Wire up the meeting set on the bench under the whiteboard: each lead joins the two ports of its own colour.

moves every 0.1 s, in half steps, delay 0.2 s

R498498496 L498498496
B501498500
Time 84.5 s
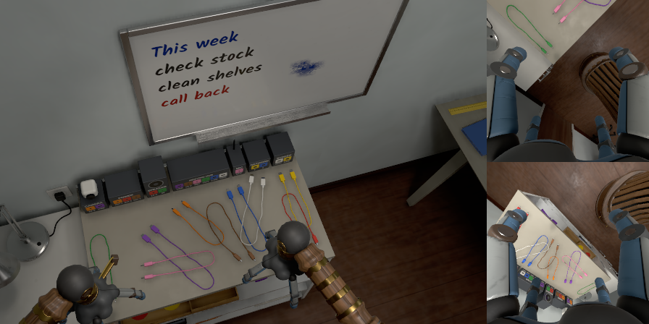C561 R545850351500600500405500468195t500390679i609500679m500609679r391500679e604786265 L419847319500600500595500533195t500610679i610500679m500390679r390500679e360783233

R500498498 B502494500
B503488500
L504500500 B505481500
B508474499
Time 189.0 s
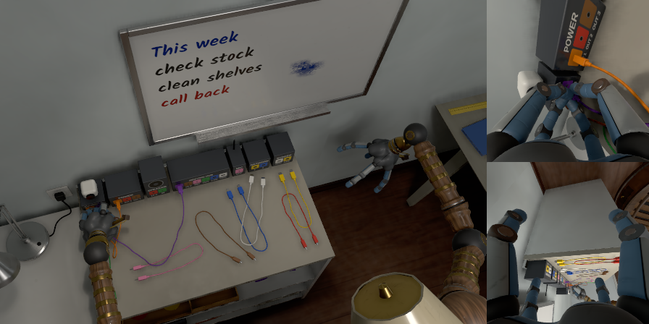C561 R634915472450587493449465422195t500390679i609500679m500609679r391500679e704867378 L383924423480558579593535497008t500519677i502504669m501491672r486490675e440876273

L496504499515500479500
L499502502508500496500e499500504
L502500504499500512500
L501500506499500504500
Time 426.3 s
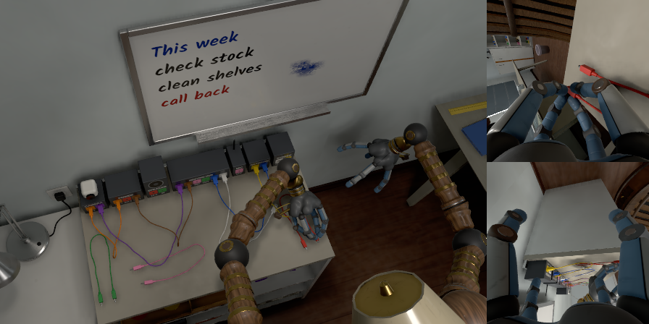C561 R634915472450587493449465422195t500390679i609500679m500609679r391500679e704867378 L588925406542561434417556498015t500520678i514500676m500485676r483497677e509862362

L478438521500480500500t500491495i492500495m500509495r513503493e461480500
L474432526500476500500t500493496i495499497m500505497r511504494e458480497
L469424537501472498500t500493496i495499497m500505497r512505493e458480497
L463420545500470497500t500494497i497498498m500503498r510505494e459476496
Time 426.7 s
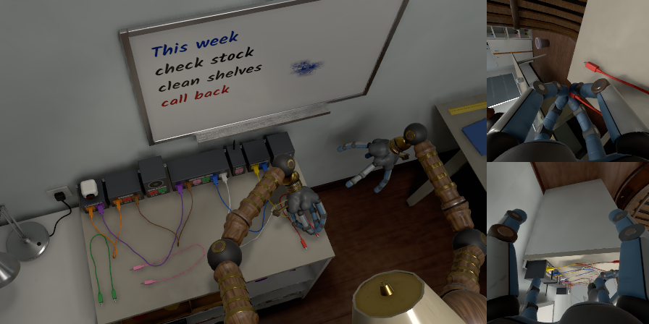C561 R634915472450586493449465422195t500390679i609500679m500609679r391500679e704867378 L585914410550562439417555488009t500518677i510502673m500489674r484495676e498859360

L458422549497468498500t500493496i496498497m500505497r512505493e462476495
L457424551498466496500t500494497i497498498m500503498r510505494e462478495
L457426551497466493500r510505495e463480494
L458428549496466492500t500493497i496498498m500505498r512505494
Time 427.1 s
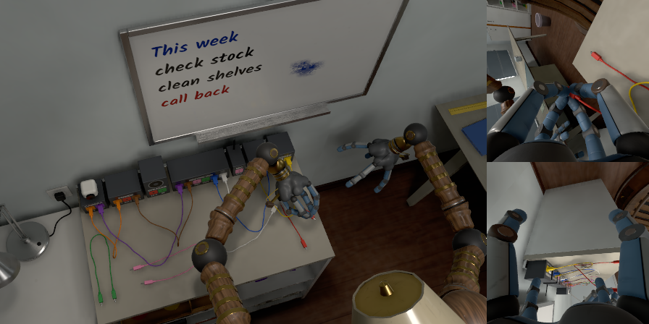C561 R634915472450586493449465422195t500390679i609500679m500609679r391500679e704867378 L577897421564561453423556469008t500518677i510502673m500489673r484495676e488854358

L462430547497466490500t500494497i497498499m501503498r510505495
L464434541495466489500t500493496i496498497m501505497r512505493
L469436534495466487500t500491495i493498496m500508495r515505491
L472436529496466485500t500492496i494498497m500506497r513505493e466506476
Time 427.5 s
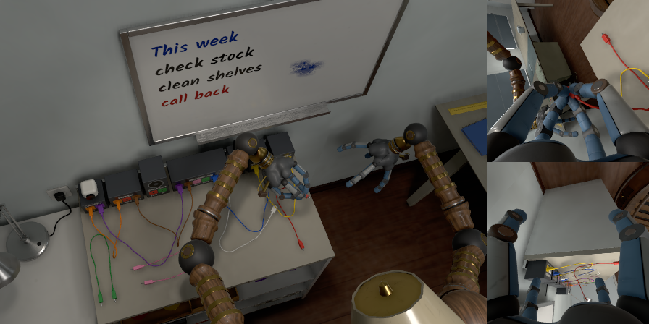C561 R634915472450586493449465422195t500390679i609500679m500609679r391500679e704867378 L569881433577556470437559449009t500517677i510502673m500489674r484495677e479852355

L476438524499466484500t500491495i493498496m500507496r515505492e463510472
L479440520500466483500t500489494i491498494m501510494r518506490e467520467
L485440511500468483500t500487492i488498492m501513491r521506487e469524464
L489440505500468483500t500486491i485498490m501515489r523506485e471530461
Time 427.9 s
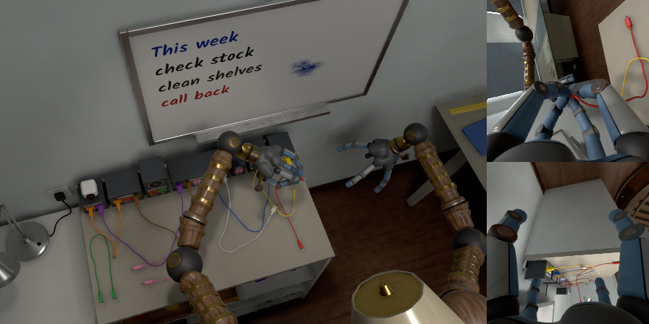C561 R634915472450586493449465422195t500390679i609500679m500609679r391500679e704867378 L564867441588546490460563433007t500517677i509502673m499490673r485494677e470854348

L496442499501468481500t500484490i483498488m501517488r526506482e474536457
L499442494504468481500e478538455
L497440493505468482500t500484490m501517488e481534457
L497438493505468482500e484532460
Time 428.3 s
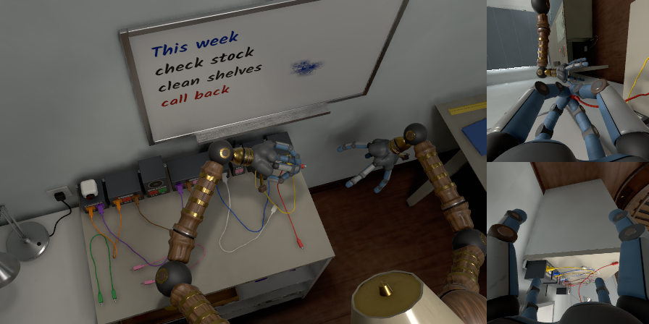C561 R634915472450586493449464422195t500390679i609500679m500609679r391500679e704867378 L563854443593535513486566426005t500516676i507503672m499491672r485494676e463861338

L500438493505470482500e486530464
L500436493505470482500e487524466
L500434493507468483500e486516471
L500430493509468484500
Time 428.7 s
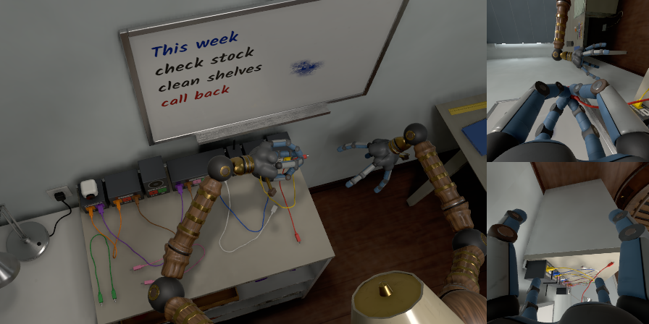C561 R634915472450586493449464422195t500390679i609500679m500609679r391500679e704867378 L562838443590520540516569429005t500516676i507503672m499491672r485494676e459867329

L500424493509468487500
L500422493508468489500
L500424493507472490500
L502430494507476493500
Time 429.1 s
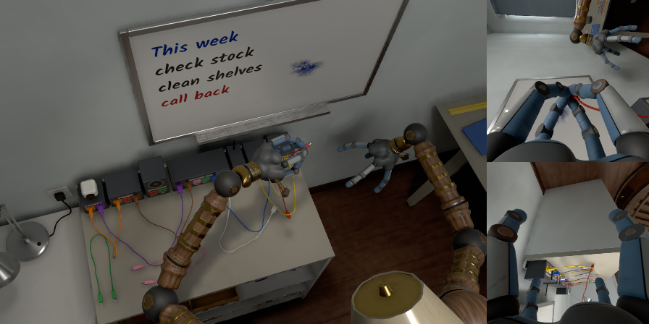C561 R634915472450586493449464422195t500390679i609500679m500609679r391500679e704867378 L562821443578509562539570441005t500516676i507503672m499492672r485493676e455866326

L501440496505480496500e512496518
L500452497502484497500e512494518
L498472496
Lt500486491i487497491m501514491r523507485
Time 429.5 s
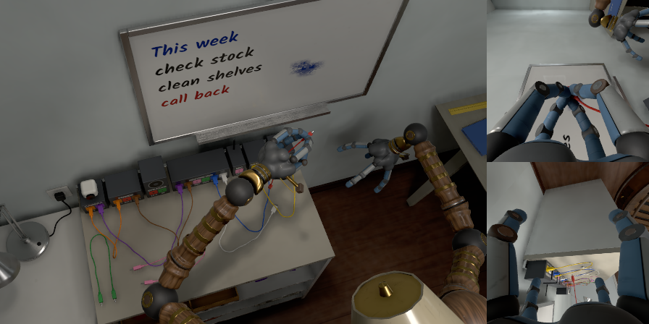C561 R634915472450586493449465422195t500390679i609500679m500609679r391500679e704867378 L562807443568504573550571450005t500516676i507503672m499492672r485493676e457864329

Lt500490494i492497495m501509495r518507490
hold
hold
Lr518507490
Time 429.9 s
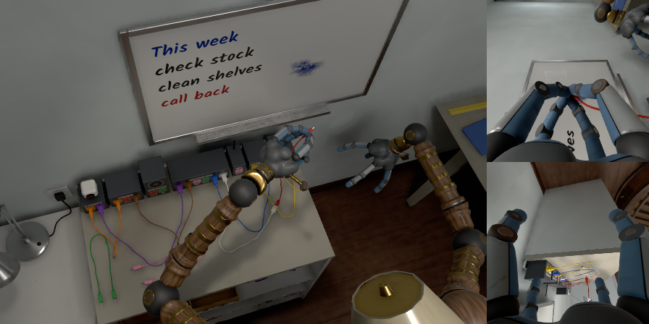C561 R634915472450587493449465422195t500390679i609500679m500609679r391500679e704867378 L562806443567504574551571450005t500516676i508503672m499491672r485493677e457864329

Lt500495497i498497499m501502499r511507494
hold
Li498497499
hold
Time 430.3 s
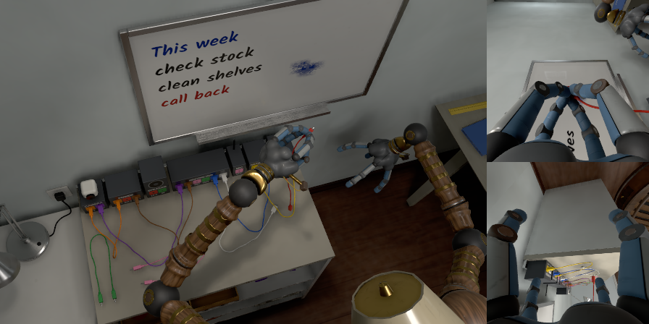C561 R634915472450587493449465422195t500390679i609500679m500609679r391500679e704867378 L562806443567504574551571450007t500517676i509503673m500491673r485494677e457864329

hold
hold
hold
hold
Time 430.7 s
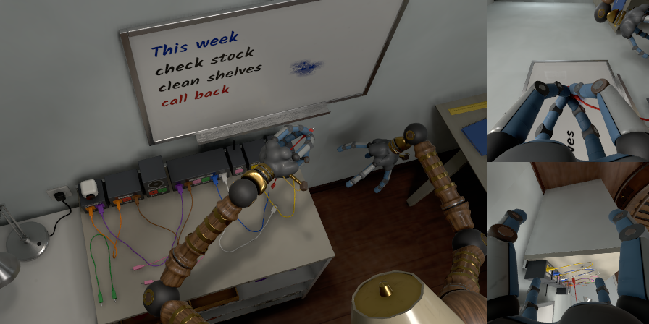C561 R634915472450587493449465422195t500390679i609500679m500609679r391500679e704867378 L562807443567504574551571450007t500517677i509503673m500490673r485494677e457864329

hold
hold
hold
hold
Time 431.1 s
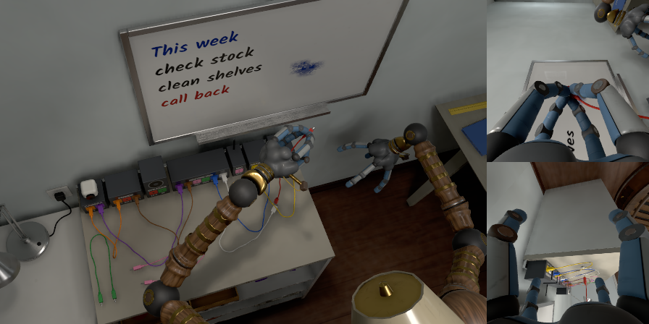C561 R634915472450587493449465422195t500390679i609500679m500609679r391500679e704867378 L562807443567504574551571450007t500517677i509503673m500490673r485494677e457864329

hold
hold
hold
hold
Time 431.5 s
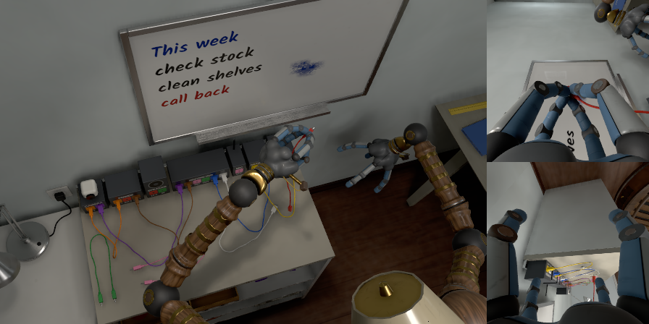C561 R634915472450587493449465422195t500390679i609500679m500609679r391500679e704867378 L562807443567504574551571450007t500517677i509503673m500490673r485494677e457864329

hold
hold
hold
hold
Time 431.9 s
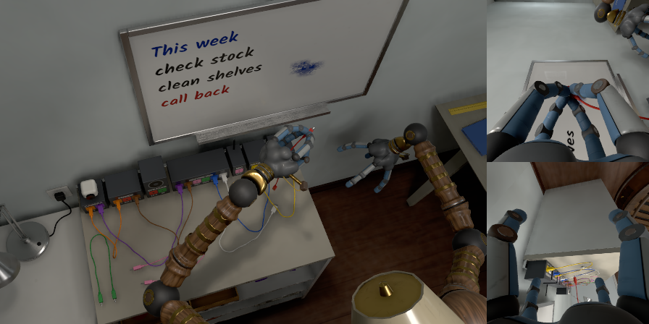C561 R634915472450587493449465422195t500390679i609500679m500609679r391500679e704867378 L562807443567504574551571450007t500517677i509503673m500490673r485494677e457864329

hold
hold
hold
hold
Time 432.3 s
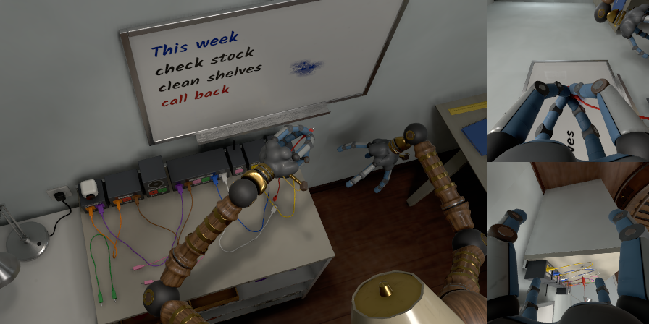C561 R634915472450587493449465422195t500390679i609500679m500609679r391500679e704867378 L562807443567504574551571450007t500517677i509503673m500490673r485494677e457864329

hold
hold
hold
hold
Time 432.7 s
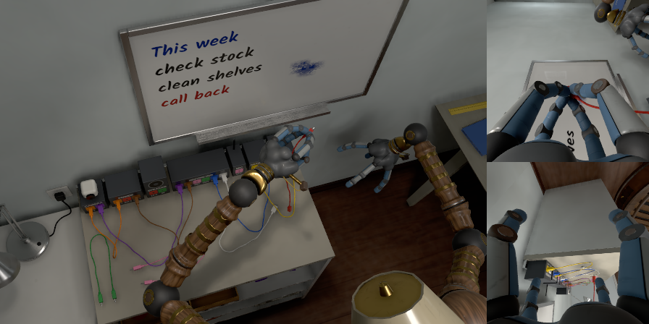C561 R634915472450587493449465422195t500390679i609500679m500609679r391500679e704867378 L562807443567504574551571450007t500517677i509503673m500490673r485494677e457864329

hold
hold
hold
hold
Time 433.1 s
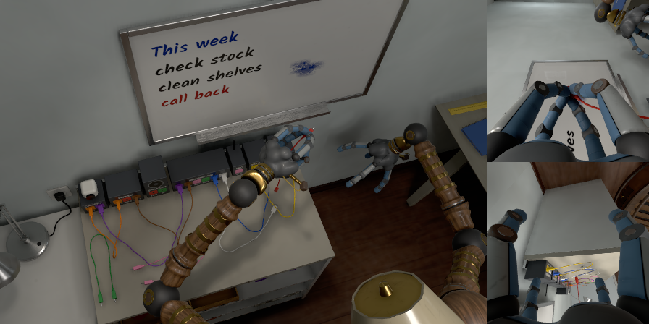C561 R634915472450587493449465422195t500390679i609500679m500609679r391500679e704867378 L562807443567504574551571450007t500517677i509503673m500490673r485494677e457864329

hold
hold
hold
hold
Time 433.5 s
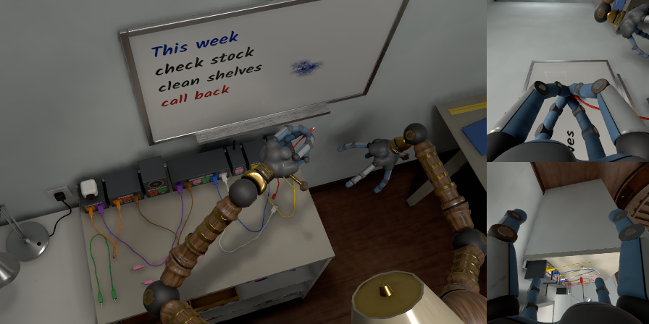C561 R634915472450587493449465422195t500390679i609500679m500609679r391500679e704867378 L562807443567504574551571450007t500517677i509503673m500490673r485494677e457864329

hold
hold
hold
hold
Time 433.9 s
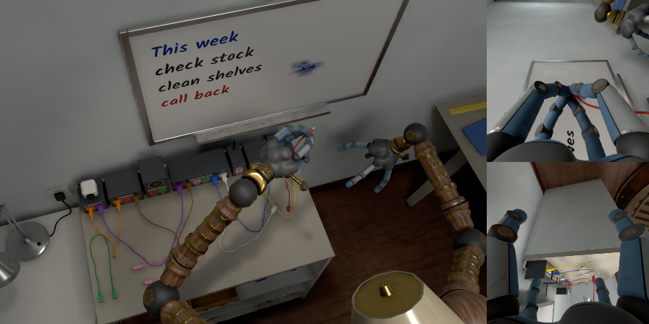C561 R634915472450587493449465422195t500390679i609500679m500609679r391500679e704867378 L562807443567504574551571450007t500517677i509503673m500490673r485494677e457864329

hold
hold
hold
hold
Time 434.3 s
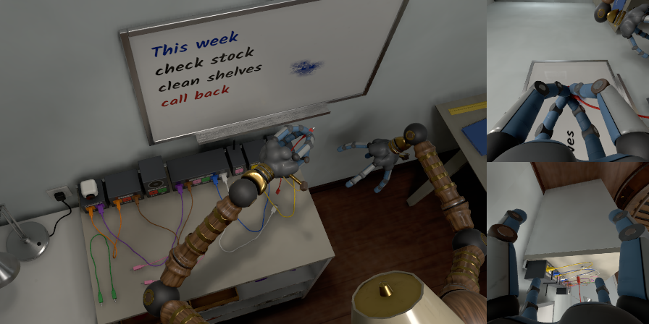C561 R634915472450587493449465422195t500390679i609500679m500609679r391500679e704867378 L562807443567504574551571450007t500517677i509503673m500490673r485494677e457864329

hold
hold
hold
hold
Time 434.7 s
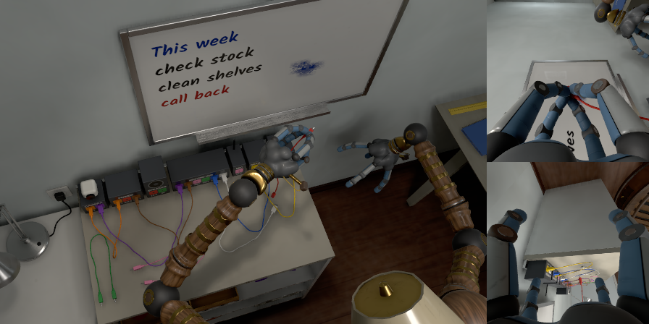C561 R634915472450587493449465422195t500390679i609500679m500609679r391500679e704867378 L562807443567504574551571450007t500517677i509503673m500490673r485494677e457864329

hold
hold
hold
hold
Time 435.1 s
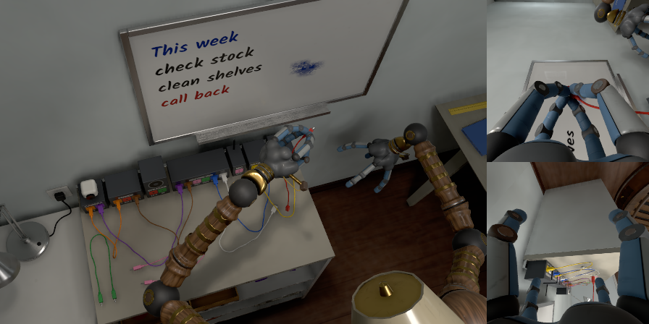C561 R634915472450587493449465422195t500390679i609500679m500609679r391500679e704867378 L562807443567504574551571450007t500517677i509503673m500490673r485494677e457864329

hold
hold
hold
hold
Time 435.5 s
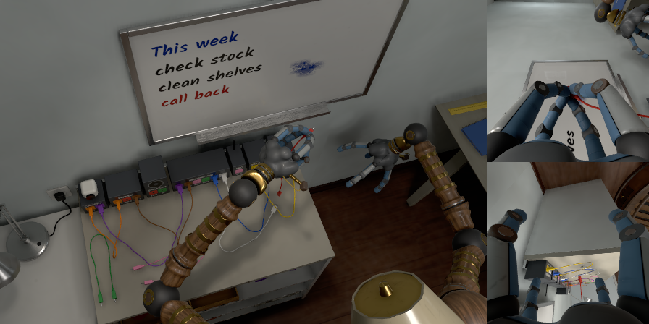C561 R634915472450587493449465422195t500390679i609500679m500609679r391500679e704867378 L562807443567504574551571450007t500517677i509503673m500490673r485494677e457864329

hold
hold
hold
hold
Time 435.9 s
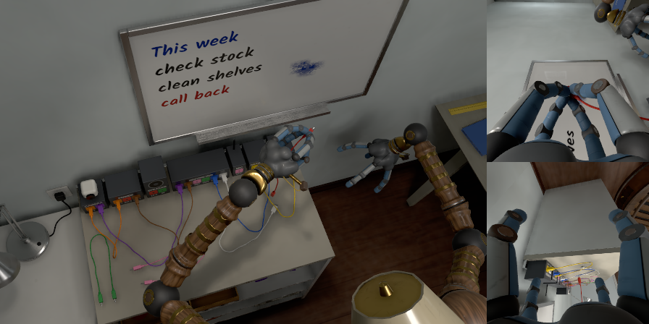C561 R634915472450587493449465422195t500390679i609500679m500609679r391500679e704867378 L562807443567504574551571450007t500517677i509503673m500490673r485494677e457864329

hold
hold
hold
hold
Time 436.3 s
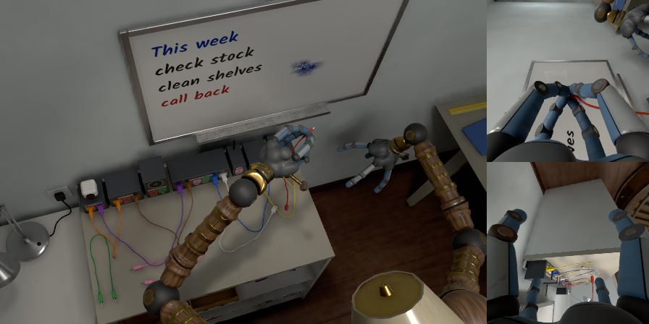C561 R634915472450587493449465422195t500390679i609500679m500609679r391500679e704867378 L562807443567504574551571450007t500517677i509503673m500490673r485494677e457864329

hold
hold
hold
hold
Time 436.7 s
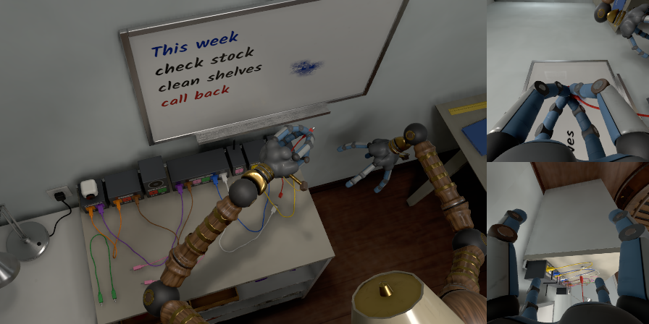C561 R634915472450587493449465422195t500390679i609500679m500609679r391500679e704867378 L562807443567504574551571450007t500517677i509503673m500490673r485494677e457864329

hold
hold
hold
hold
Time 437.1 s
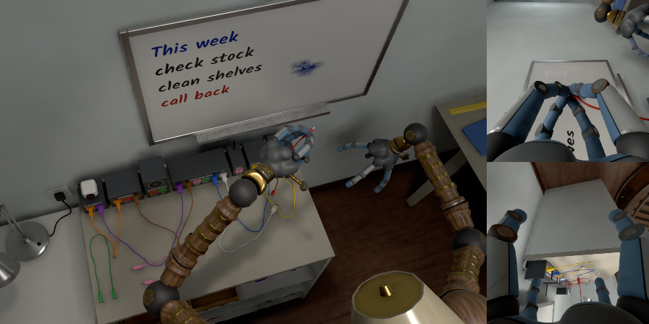C561 R634915472450587493449465422195t500390679i609500679m500609679r391500679e704867378 L562807443567504574551571450007t500517677i509503673m500490673r485494677e457864329

L474498492
L449498486
L429496482
L422498482e462494454
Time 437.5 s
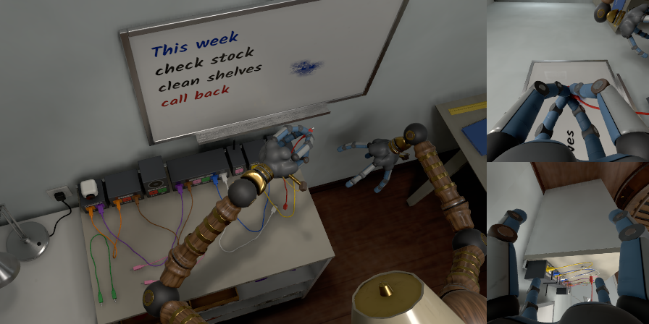C561 R634915472450586493449464422195t500390679i609500679m500609679r391500679e704867378 L559807443567504574551571450007t500517677i509503673m500490673r485494677e454865326

L412498480t500492497i495497498m500505498r513506493e459494447
L406498478t500493497i497497498m500503498r511506494e461496444
L401500477500500500500t500491495i494497496m500506496r514506491e467500443
L400504476t500489493i491497494m500509494r517506489e476508444
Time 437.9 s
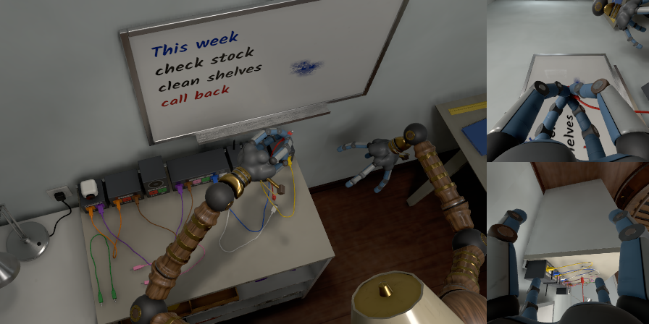C561 R634915472450586493449465422195t500390679i609500679m500609679r391500679e704867378 L538807438567503574551571451007t500517677i509503673m500490673r485494677e445864313

L400512476t500487492i488497492m500512492r520506487e485518448
L401522477t500486492i486497491m500514491r523507486e493524451
L407532476t500484490i484497489m500517488r525507483e502532452
L412542473t500483490i483497488m500518488r526507482e509538452
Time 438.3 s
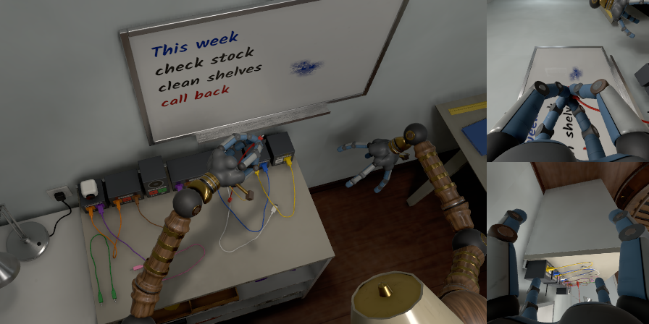C561 R634915472450586493449465422195t500390679i609500679m500609679r391500679e704867378 L515810433567503574551571451005t500516676i508503672m500491673r485493676e441868300

L419550466i483497488r527507482e514542449
L424554459e517544448
L429558455e521544449
L430558454e522540452
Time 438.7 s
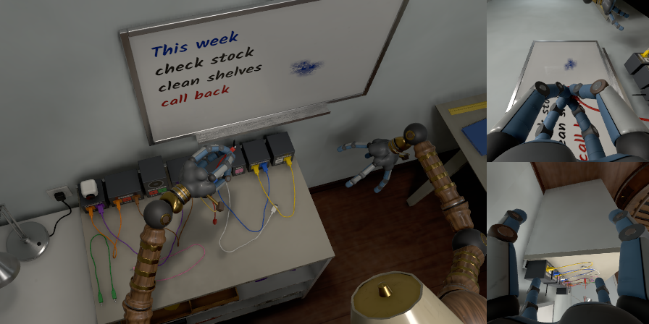C561 R634915472450587493449465422195t500390679i609500679m500609679r391500679e704867378 L499819427567503574551571451005t500516677i507503672m500491672r486493676e444877288

L430558454e522536454
L430560454e523534457
L432560455499500502500e520528460
L432562457499498502500e519524462
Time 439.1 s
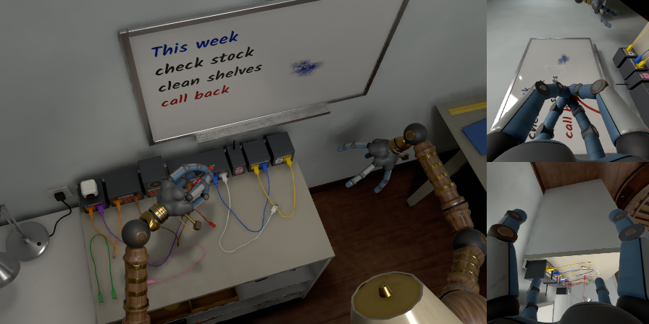C561 R634915472450587493449465422195t500390679i609500679m500609679r391500679e704867378 L483832417567503574551571451005t500516677i507503672m500491672r486493676e450887276

L434566459496494502500
L434568461495492504500
L435570467492488504500
L437572471490482508500e519518462
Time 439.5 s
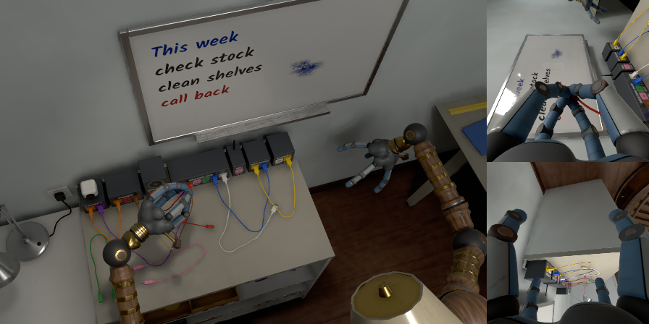C561 R634915472450587493449465422195t500390679i609500679m500609679r391500679e704867378 L467847408564504576552571452005t500516677i507503672m500491672r486493676e456894267

L440572475487476508500e521516459
L438570476485472507500e524518463
L444568483484470509500e526518470
L446564489484468509500e524516476
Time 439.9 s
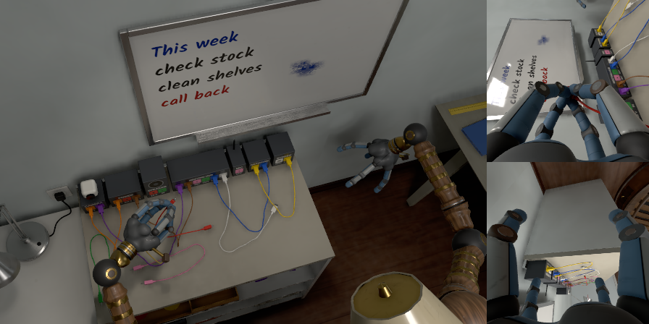C561 R634915472450587493449465422195t500390679i609500679m500609679r391500679e704867378 L451866402549514586557569456005t500516677i507503672m500491672r486493676e463899258

L451560493483468507500
L456558496484468506500
L458554500482468505500
L461552504482468505500
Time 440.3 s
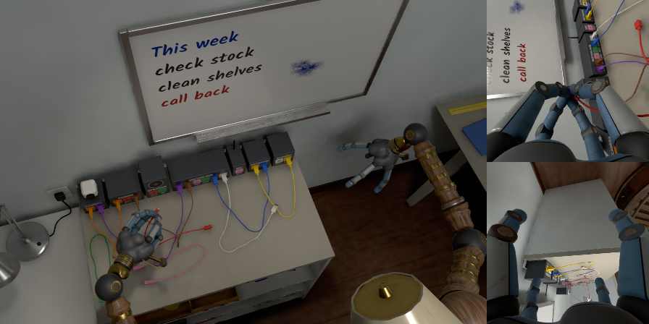C561 R634915472450587493449465422195t500390679i609500679m500609679r391500679e704867379 L439881401526527593564567463005t500516677i507503672m500491672r486493676e470903253

L464552506483468503500
L464554509482468502500
L465554515482468502500e509506519
L467554519483468500500e507506525
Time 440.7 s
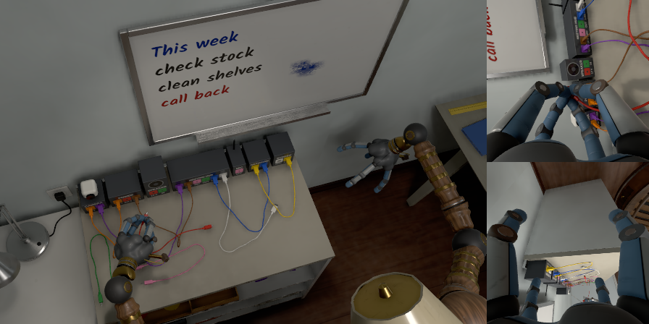C561 R634915472450587493449465422195t500390679i609500679m500609679r391500679e704867379 L429893402503540592571564470005t500516677i507503672m500492672r486493676e475907255

L467554523482466497500e508506535
L466558528482466497500e502504543
L468562536484468499500e496500548
L467562540485470497500
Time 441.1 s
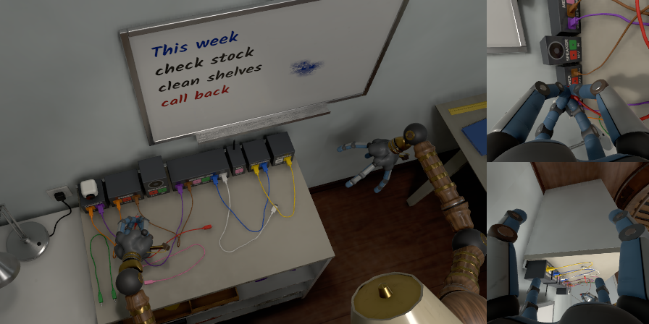C561 R634915472450587493449465422195t500390679i609500679m500609679r391500679e704867379 L420907407482551584578560480005t500516677i507503672m500492672r486493676e476908261

L473556542488478496500t500482489m500518488r526508482
L479550541491484499500
L484536533496490499500
L491524523
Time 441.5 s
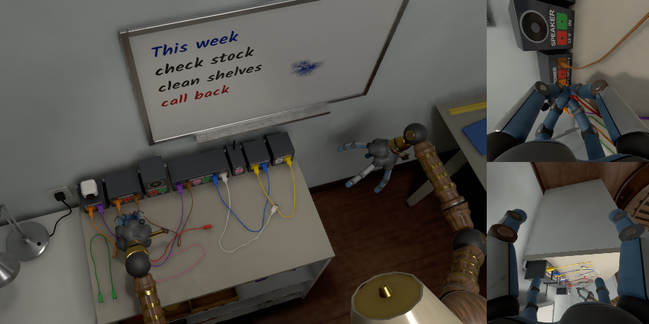C561 R634915472450587493449465422195t500390679i609500679m500609679r391500679e704867378 L413920416470559574582557488004t500516677i507503672m500492672r486493676e473906271

L497514515500498500500
L497508508t500484491i486497491m500515490r523509485
L499502504t500488493i491497495m500510494r518509489
hold
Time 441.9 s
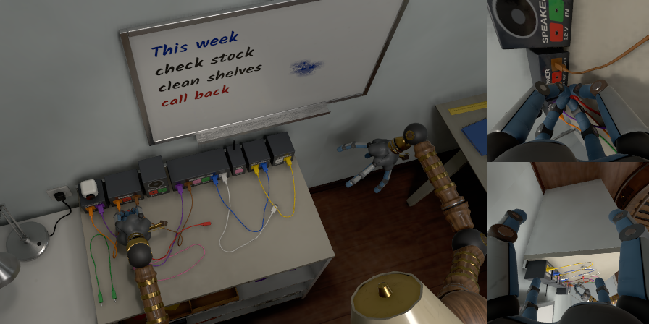C561 R634915472450587493449465422195t500390679i609500679m500609679r391500679e704867378 L412924421468560573582556490005t500516677i507503672m500492673r486493676e472905274

hold
L500500497
hold
hold
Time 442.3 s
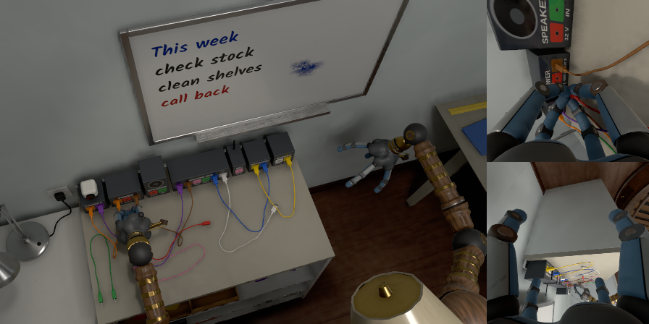C561 R634915472450587493449465422195t500390679i609500679m500609679r391500679e704867378 L411925421468560573582556490005t500516677i508503673m500491673r486493677e472905275

L497500515498492499500
L495500531496486499500e480482540
L498500535496488499500t500486492i488497493m500512493r520509488
L495500528497490498500t500484490i486497490m500515490r523509485
L496498519498494499500t500486492i487497492m500513492r521509487
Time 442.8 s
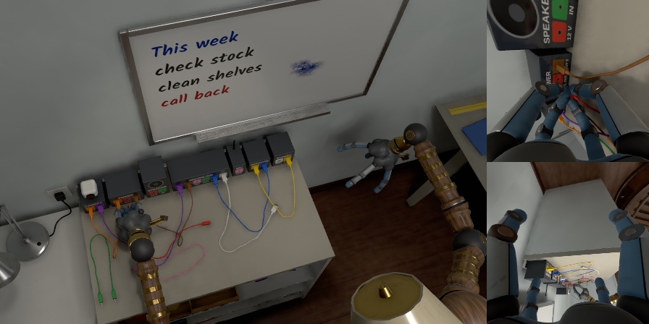C561 R634915472450587493449465422195t500390679i609500679m500609679r391500679e704867378 L410925426463562569583555494005t500516677i508503673m500491673r486493677e470903281

L496498512t500488493i490497494m500511494r519509489
L499498509r519507488
L498498506m500511493
L498500503
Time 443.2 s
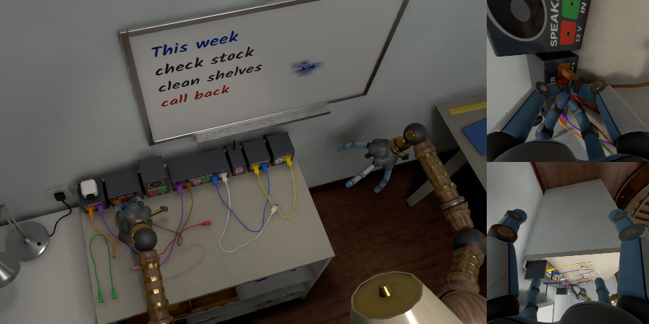C561 R634915472450587493449465422195t500390679i609500679m500609679r391500679e704867378 L409925430462563568583555496005t500516677i508504673m500492673r485493677e468901284

L499498502
L499498502t500486492i488496492m500513492r521507487
L498500503t500484491i485496491m500515490r524507485
Lt500482489i483496488m500518487r527507482
